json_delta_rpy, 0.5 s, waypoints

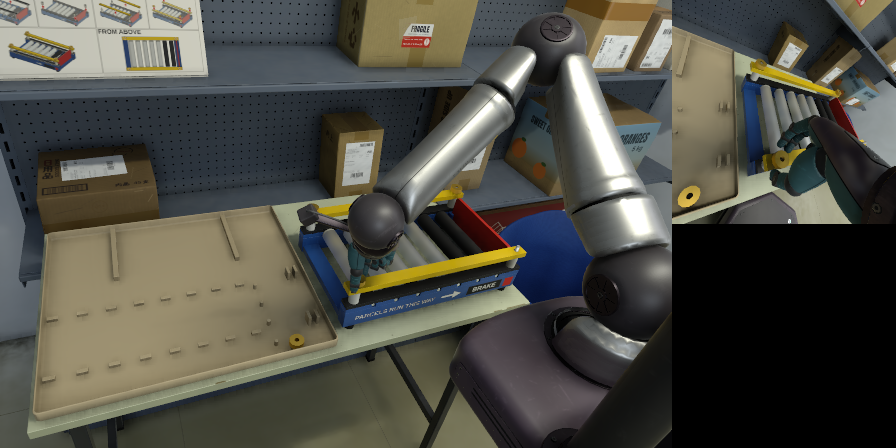R 381 186 129, -1 1 -100, 80 -60 -1, 34, tips 15 22 124, 24 72 125, 6 71 126, -10 41 66, -21 39 59. Base. Camera -156 539 710, 71 -38 -59, -39 -91 13

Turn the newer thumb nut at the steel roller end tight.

{"arm": {"position": {"x": -1.4, "y": -2.1, "z": 0.8}, "rotation": {"roll": -0.5, "pitch": -0.3, "yaw": 71.8}, "thumb": {"thumb_x": 0.0, "thumb_y": 0.2, "thumb_z": -0.1}, "index": {"index_x": 0.1, "index_y": 0.2, "index_z": 0.1}, "middle": {"middle_x": 0.0, "middle_y": 0.3, "middle_z": 0.1}, "ring": {"ring_x": 0.0, "ring_y": -0.5, "ring_z": 0.3}, "little": {"little_x": 0.3, "little_y": 0.1, "little_z": 0.2}}, "base": {"forward": 0.0, "left": 0.1, "turn_left": 0.0}}
